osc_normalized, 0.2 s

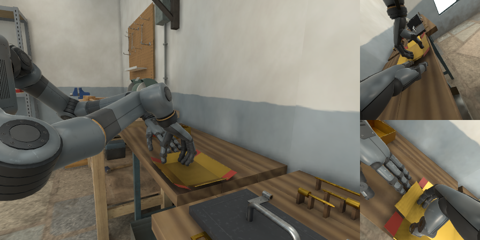R 599 9 23, -18 -1 -98, 94 28 -18, 50, tips 17 13 124, 26 79 124, 6 79 124, -16 81 121. L 563 175 -3, 1 0 -100, -50 86 -1, 47, tips 71 -87 86, 34 -146 92, 6 -156 98, -22 -148 93. Base. Camera 461 -600 272, 25 95 -18, 97 -25 1

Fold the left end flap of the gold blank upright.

[-0.002, 0.002, -0.006, 0.014, 0.006, -0.001, -0.14, 0.000, 0.000, 0.000, -0.001, 0.005, -0.006, 0.000, 0.000, 0.000, 0.000, 0.000, 0.000, 0.011, -0.057, 0.031, -0.046, -0.019, -0.005, 0.00, 0.000, 0.000, 0.000, 0.000, 0.000, 0.000, 0.000, 0.000, 0.000, 0.000, 0.000, 0.000, 0.000, 0.000, 0.000]
